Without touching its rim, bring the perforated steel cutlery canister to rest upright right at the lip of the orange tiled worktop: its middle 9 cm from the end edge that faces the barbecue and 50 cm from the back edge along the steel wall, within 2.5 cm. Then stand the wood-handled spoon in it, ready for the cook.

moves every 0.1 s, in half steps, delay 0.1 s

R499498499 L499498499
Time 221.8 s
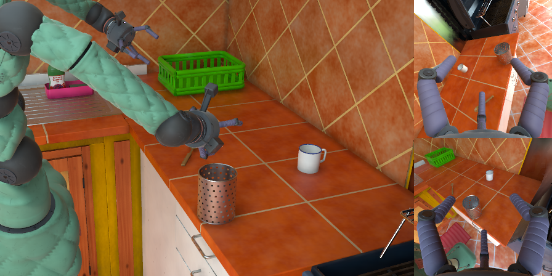C524 R515634562542537583587458475102e419561507 L461622684577538449444503417102e359561658

R495502503499502501500 L500502500500498500500
R491508508495504503500 L503510500500494503495
R481522521491508508500 L509526502503486505500
R472538534484514512500 L517544505503478508490
R460556548478520516500 L526566507505468512500
R453568560472526520500 L532582509507460517486
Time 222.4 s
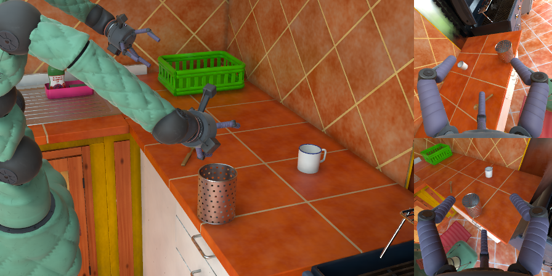C524 R514637564543541580588460474102e417560507 L463625684579540453448503415100e359561657

R446580570469530523500 L535594512507454519500
R444588576470534525500 L536598513507452519495
R441594579470536525500 L535600515507450519500
R441598579473536524500 L535602515508450521495
R441600579476536521500 L533600513508452521500
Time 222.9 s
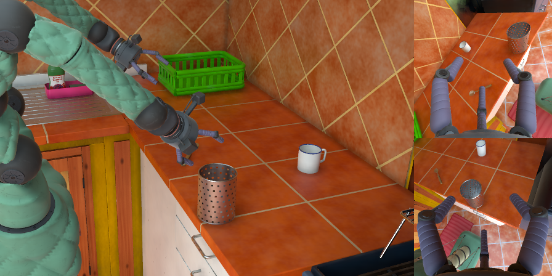C524 R506650576549559564587466464102e414561509 L469641686583550475471501404082e361562657

R444596576481534518500 L529596512507454519500
R449592573485532514500e522564554 L526590513507456519495
R453590571488530511500e526564561 L523584513505458518500
R460588569492530506500 L523582513507460517495
R466586566495530503500 L522580511507462517500
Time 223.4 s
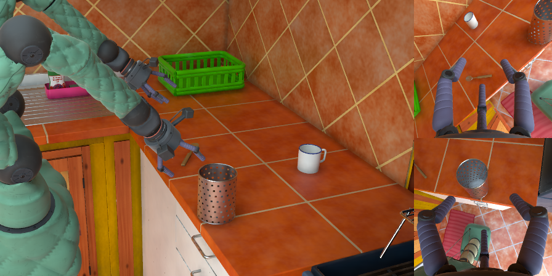C524 R495670592552574542581472449102e418571517 L476659689580561503501504400072e368568658

R470582561497528500500 L520576510507464517500
R474580560499526499500 L519574509505464515494
R483588562500528494500e534570591 L520578510505462515500
R491598564499530492500e550570613 L523586510507458517495
R501602562499532489500e559568627 L525592514507456519500e561600476
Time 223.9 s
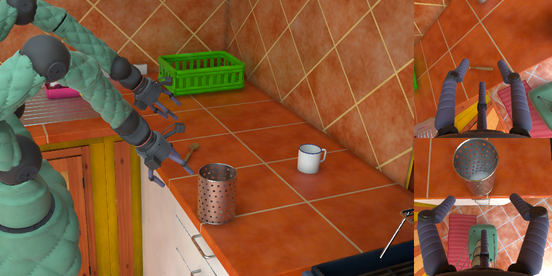C524 R489688606558576527569471434102e423583532 L481677692568569525527509404061e373584652

R511600557499530486500e563566631 L525596517508452518495e579588489
R516582546501524487500e557556614 L524596518508452518500e594570505
R515562532499518489500e547544589 L522596520510452516495e606562513
R511538518e533528559 L521594521508452518500e616558520
R506518508501506496500 L520592523508452518500e620560521
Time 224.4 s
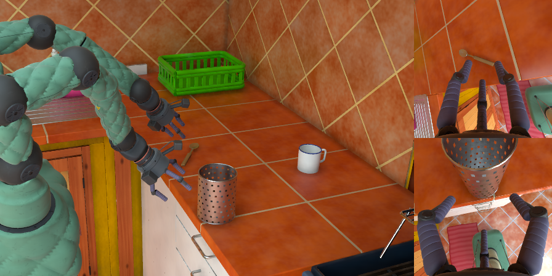C524 R491706616568572515553466423102e434595554 L486696696547576546552518417046e387600651

L516590522508454518496e616566517
L514584520510458516500
L510572516508466512500
L507554514505474510500
L503534508503482505500
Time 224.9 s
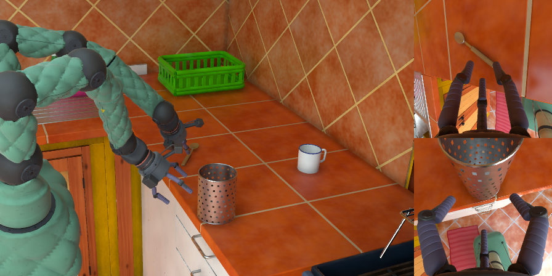C524 R492709618569571513551465421102e436596558 L489712700524577559570528434042e408611654

L500516503
hold
hold
hold
hold
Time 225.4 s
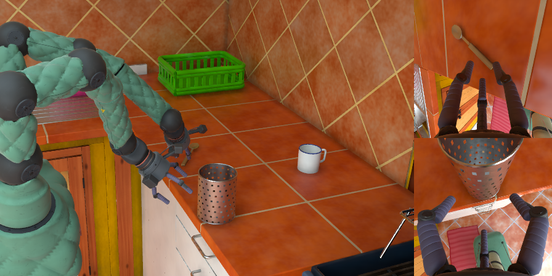C524 R492709618569571513551465421102e436596558 L490718702515577562575532442042e413616654

hold
hold
R497494497 L499494499
hold
hold
L497494497
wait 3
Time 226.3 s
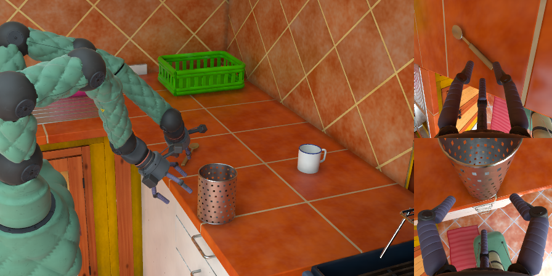C524 R492709618569571513551465421102e436596558 L490718702516577562575532442042e413616654

L499504501501500501497
L499512507501500501494
L498524517
L499534526
L500538527500498500500
L499538523
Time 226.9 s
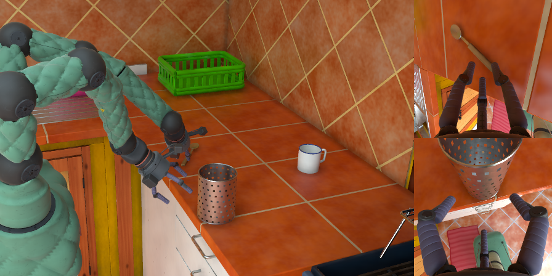C524 R492709618569571513551465421102e436596558 L490721704515577563575533442036e414618655

L500528516
L499518510501500499492
L499510504
L500508500
L499504499
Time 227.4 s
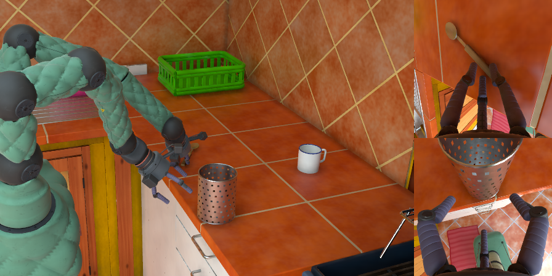C524 R492709618569571513551465421102e435596558 L490727708515577563575532443028e416623657

hold
hold
L499502499500500500490
L499502499500500500490
L499502499500500500490
hold
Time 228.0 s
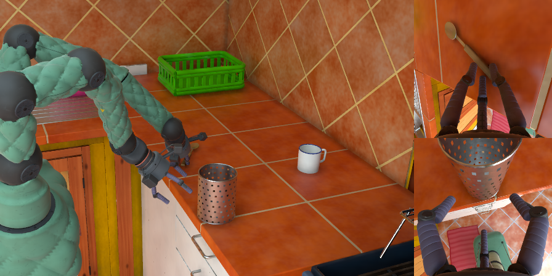C524 R492709617569571513551465421102e436596558 L490728708515576563576532443028e416624657

L499500499500500500475
hold
hold
hold
hold
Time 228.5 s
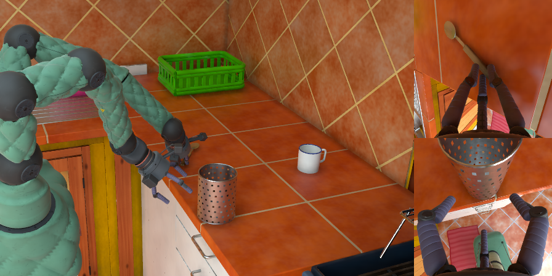C524 R492709618569571513551465421102e436596558 L490728708515576563576532443019e416624657

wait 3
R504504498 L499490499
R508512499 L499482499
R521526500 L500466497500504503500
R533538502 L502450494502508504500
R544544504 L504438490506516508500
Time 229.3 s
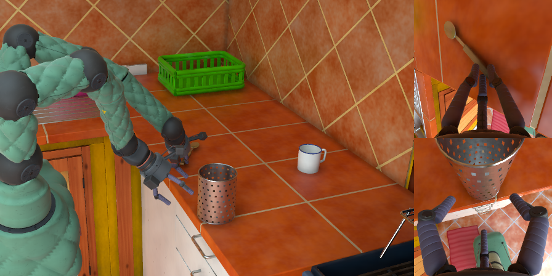C524 R493710618569571513551465421102e437598558 L490727708515576563575532443019e415622657

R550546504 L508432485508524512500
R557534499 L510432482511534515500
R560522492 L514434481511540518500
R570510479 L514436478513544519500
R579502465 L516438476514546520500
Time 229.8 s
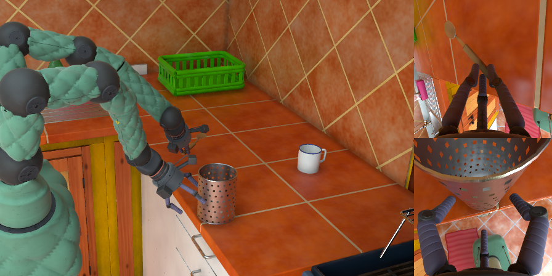C524 R503718619569571513551465421102e443605561 L492715705520575563562541433019e412614656

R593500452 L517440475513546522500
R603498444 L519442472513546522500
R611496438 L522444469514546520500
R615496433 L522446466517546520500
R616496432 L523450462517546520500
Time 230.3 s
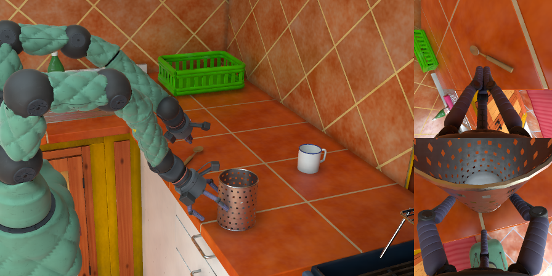C524 R521719611569571513551465421102e451608555 L496704701529573562532554422002e409605655

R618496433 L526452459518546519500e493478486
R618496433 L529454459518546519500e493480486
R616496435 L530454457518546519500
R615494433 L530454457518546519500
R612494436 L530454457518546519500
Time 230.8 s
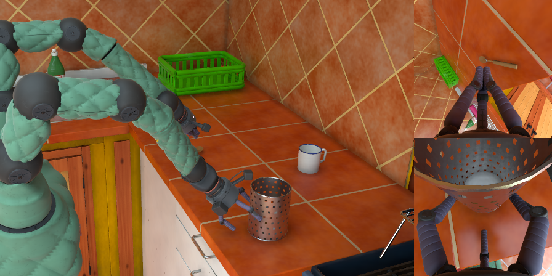C524 R544719598569571513551465421102e460611548 L501695693539570560500565424002e407600652

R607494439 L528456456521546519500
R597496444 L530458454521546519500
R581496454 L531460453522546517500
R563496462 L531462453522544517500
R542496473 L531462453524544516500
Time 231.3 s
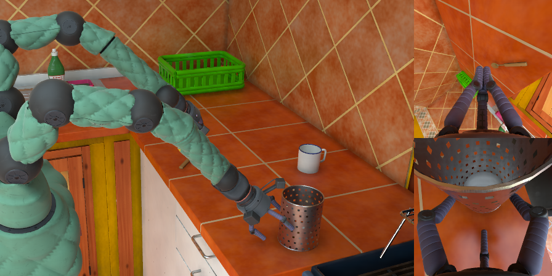C524 R565719587569571513551465421102e470615543 L507687685548567556470573438002e406595650

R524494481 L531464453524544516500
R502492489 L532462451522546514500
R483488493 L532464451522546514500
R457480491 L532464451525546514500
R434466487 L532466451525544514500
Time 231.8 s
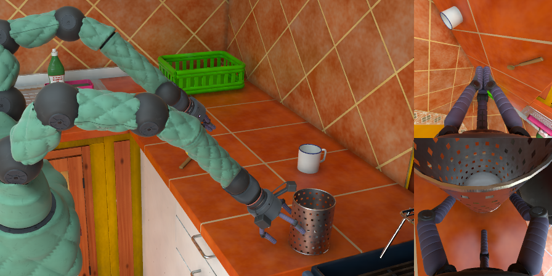C524 R570719583569571513551465421102e472616542 L514681675557565551447576463002e407591648

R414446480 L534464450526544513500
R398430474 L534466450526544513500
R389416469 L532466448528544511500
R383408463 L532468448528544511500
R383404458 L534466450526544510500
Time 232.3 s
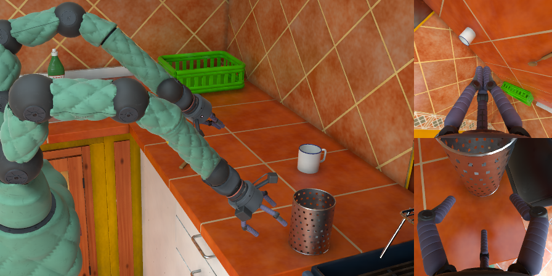C524 R557711580570571513551465421102e460605536 L520675667564562544434575491002e408588646

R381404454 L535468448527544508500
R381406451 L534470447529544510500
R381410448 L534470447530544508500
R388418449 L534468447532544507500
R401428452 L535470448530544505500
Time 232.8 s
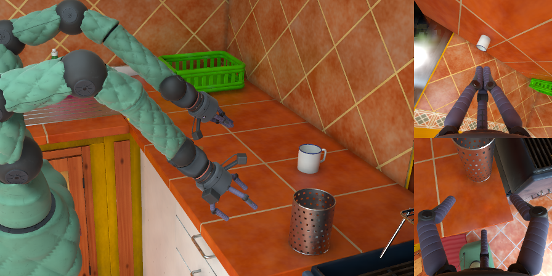C524 R535693572570570513551465421102e439587526 L527670657572560536431568524002e411585644

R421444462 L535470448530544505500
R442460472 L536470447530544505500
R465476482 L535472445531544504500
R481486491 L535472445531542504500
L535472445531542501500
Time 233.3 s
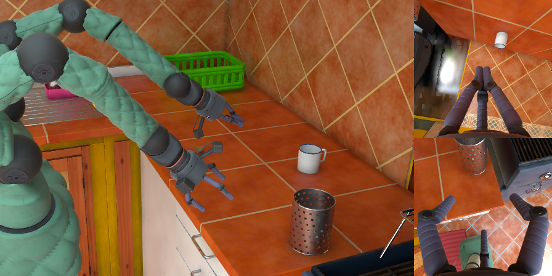C524 R518681563570570513551465421102e423578518 L535664646579556525442555559002e414584643

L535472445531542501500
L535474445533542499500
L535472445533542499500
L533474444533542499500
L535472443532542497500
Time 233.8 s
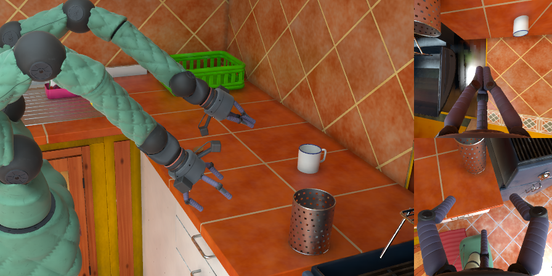C524 R517680563569571513551465421102e423577518 L542660636583554515459541582002e417583641

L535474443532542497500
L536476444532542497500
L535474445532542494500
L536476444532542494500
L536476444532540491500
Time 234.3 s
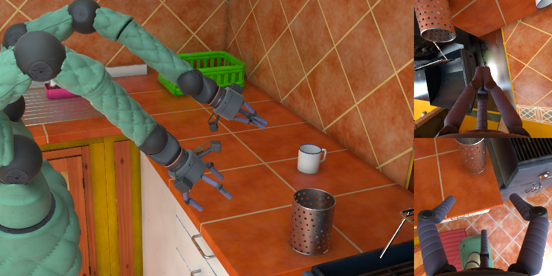C524 R517680563569571513551465421102e423577518 L550655624586550501487519597002e421583639

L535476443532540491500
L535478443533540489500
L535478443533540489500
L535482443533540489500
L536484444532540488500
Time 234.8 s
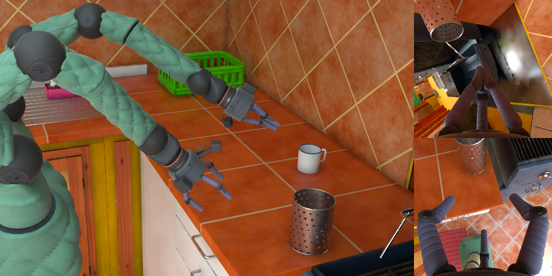C524 R517680563569571513551465421102e423577518 L558651613588547488515497599002e426586636

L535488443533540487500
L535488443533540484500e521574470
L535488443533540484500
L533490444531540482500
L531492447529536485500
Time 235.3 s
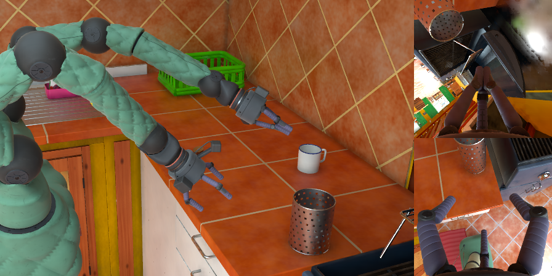C524 R517680563569571513551465421102e423577518 L565650602587543475539473588002e430596631

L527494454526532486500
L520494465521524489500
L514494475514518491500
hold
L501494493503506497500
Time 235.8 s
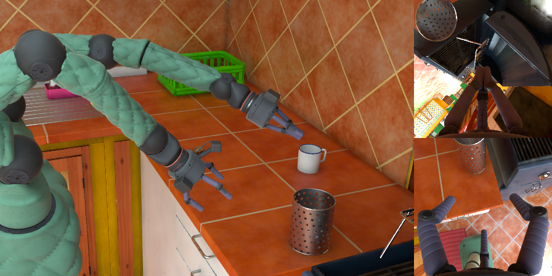C524 R517680563569571513551465421102e423577518 L571649593584542466552457574002e435606627

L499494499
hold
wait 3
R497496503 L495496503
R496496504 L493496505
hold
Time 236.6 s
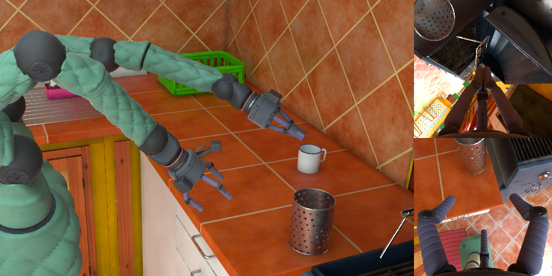C524 R517680563569571513551465421102e423577518 L572649592584541463554454571002e435607626

hold
hold
hold
L489500509501498501500
L479506521504496504510
L461516541507490507504
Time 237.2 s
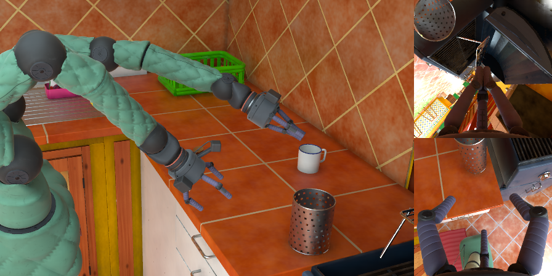C524 R517680563569571513551465421102e423577518 L571649593584541464553454571002e435607626

L446524559509486511506
L438528568511484512500
L439528569511486512500
L440528567511486512507e481438537
L446526559511488512500e485448532
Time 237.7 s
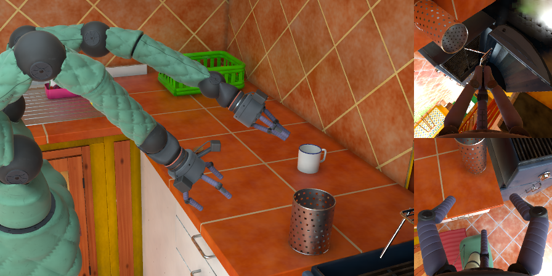C524 R517680563569571513551465421102e423577518 L562654603583549474550453573008e429598632

L454522550508490509500e483464525
L461516541506492508500
L465514536505492507500
L468514533506492505500e476516503
L468514533507492507500e473520500
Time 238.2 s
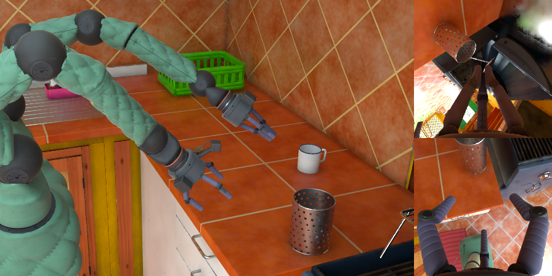C524 R517680563569571513551465421102e423577518 L554659612581555481549453573009e425591636

L468514536507490507504e475514502
L454522552509488511500e462522504
L435534573512482513507e449526506
L418546593515478516500e435528510
L407550602518476519503e435528510
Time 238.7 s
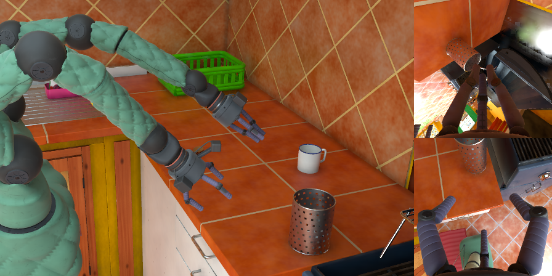C524 R517680563569571513551465421102e423577518 L547663620579560489546451574016e418594637

L406554606518476519500e438524512
R497496500 L405556608518476522503e444524512
L408558608518476522500e450516514
L408560608518474522503e461508517
L408560608518474522500e473498522
